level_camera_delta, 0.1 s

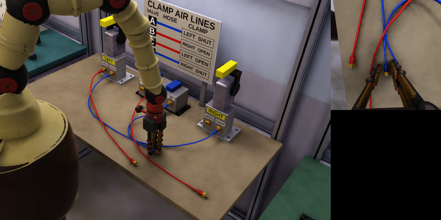R 5 1020 1078, 0 100 1, 58 -1 82, 31. Base. Camera 1901, 3 60 80, 100 -5 0

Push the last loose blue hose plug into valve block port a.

R501503499500500500490 B500500500
